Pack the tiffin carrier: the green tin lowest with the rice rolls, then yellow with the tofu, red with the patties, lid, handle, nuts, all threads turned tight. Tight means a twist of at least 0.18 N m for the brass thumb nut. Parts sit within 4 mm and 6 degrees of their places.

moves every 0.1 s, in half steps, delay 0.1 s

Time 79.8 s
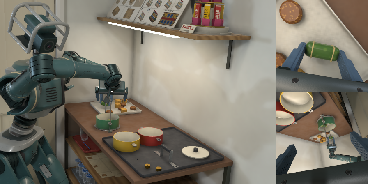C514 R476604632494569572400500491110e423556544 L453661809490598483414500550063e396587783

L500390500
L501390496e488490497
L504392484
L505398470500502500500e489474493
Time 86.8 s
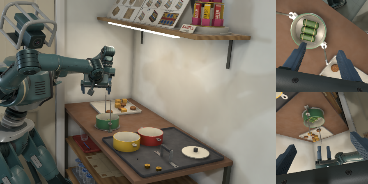C514 R456604659494569572400500491110e403556570 L460622734491599490424500565053e430603795

L558502413498480500464e569480447
L559502411498480500500e563468445
L561504412498480500500e557462444
L560504414498478500500e554468441
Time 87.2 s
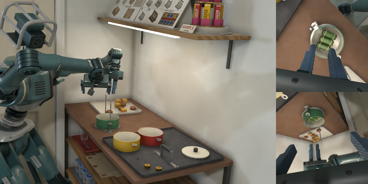C514 R456604659494569572400500491110e403556570 L472622715492599488416500554017e444597782

L560502414496478499500e553482433
L560502414496480499500e549492425
L563504412496480499500
L561504412498480500500
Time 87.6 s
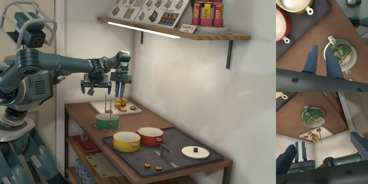C514 R456604659494569572400500491110e403555570 L485623696494599486408500540017e454594766

L561504412496478499500
L560504414496478499500
L562504414496480499500
L561508412496480501500
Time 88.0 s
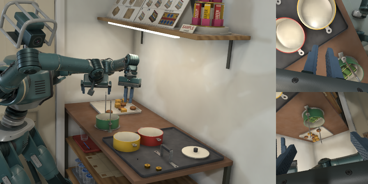C514 R456604659494569572400500491110e403555570 L498623678496599483403501525017e461592747

L560520414496480501500
L556536421496482499500
L547560435496484499500
L535580449498488500500
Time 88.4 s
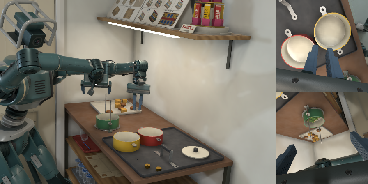C514 R456604658494569572400500491110e403555570 L509630661498598481401500512017e462592727

L524596469498492500500
L512598484498496500500
L505586495
L502562499
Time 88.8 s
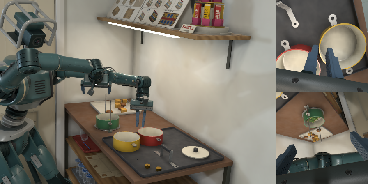C514 R456604659494569572400500491110e403555570 L512650657498598481400500508017e461601721

L500534500
hold
hold
hold
L502526499
